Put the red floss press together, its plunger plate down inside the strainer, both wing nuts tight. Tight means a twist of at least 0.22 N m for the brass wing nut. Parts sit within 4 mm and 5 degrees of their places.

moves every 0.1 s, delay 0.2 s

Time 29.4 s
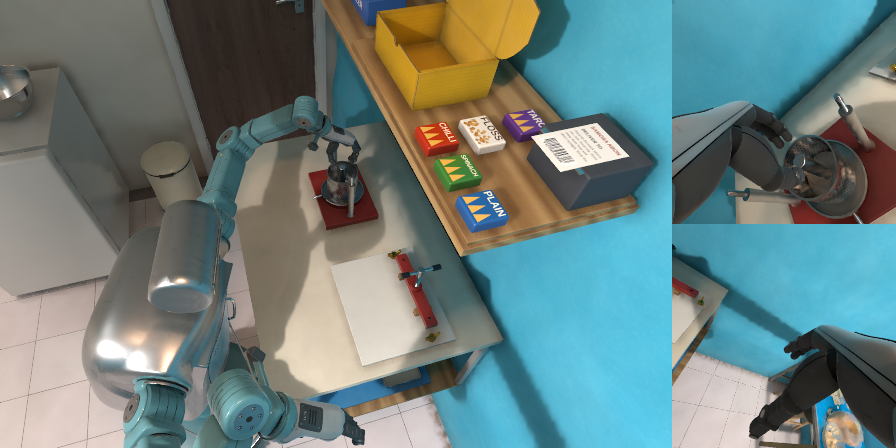C552 R494704295500600500600500492096t515488623i521606624m504606625e438702250 L507744498500600500403500474041t515481624i524425625m506425625e425736505

hold
L500500501
hold
L500500501
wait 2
L503494489t500503500i500497500m500497500
L507487477i500496500
L511482465500500500500
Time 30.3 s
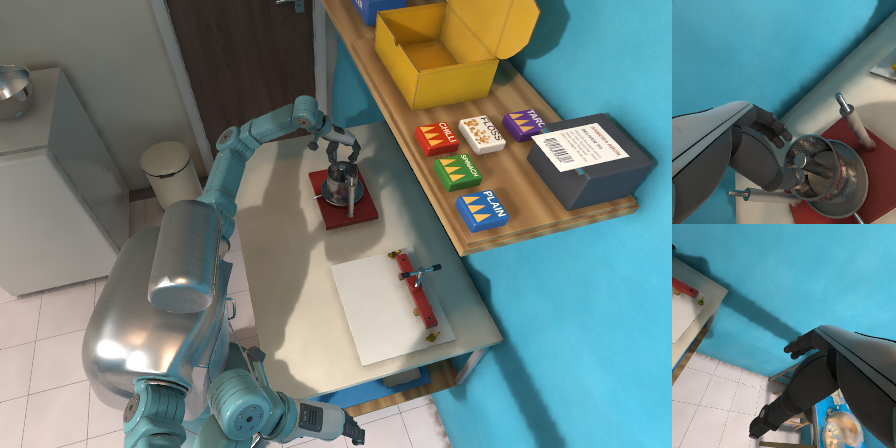C552 R493704295500600500600500492096t515488623i521606624m504606625e438702250 L507744496500600500403500474043t515482624i524425625m506424625e425736505

L513480458499500499500
L515485455497500499500
L517493454495500499500
L520502454493500498500e520487492
L522509455492500498500
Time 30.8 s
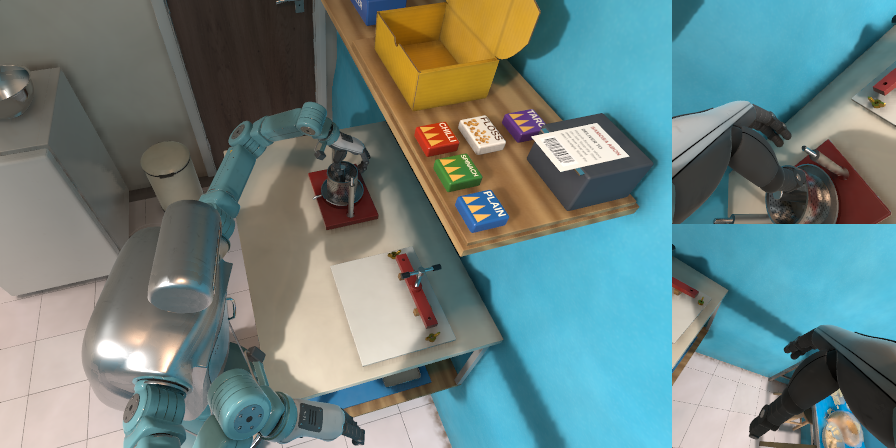C552 R494704295500600500600500492096t515488623i521606624m504606625e438702250 L514736475501600496403500474048t515484624i524422625m506422625e438728502

L524513457492500498500
L525516458493500498500
L526516459493500498500
L525516459493500498500
L526517459494500498500
